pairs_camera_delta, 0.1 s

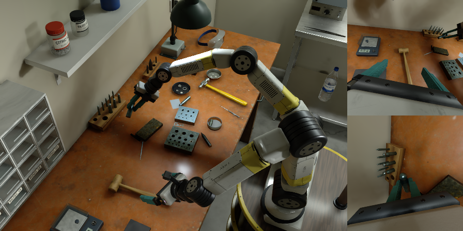R -199 -41 1741, -62 57 54, 78 39 49, 25. L -68 265 1328, -57 11 81, 64 -56 53, 110. Camera 1338, 0 -68 -73

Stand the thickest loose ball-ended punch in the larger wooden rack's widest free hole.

R: position x=-1 y=-4 z=-3 rotation rx=+8.1 ry=-4.4 rz=-1.6 grip=-24 | L: rotation rx=+0.1 ry=+0.0 rz=-0.1
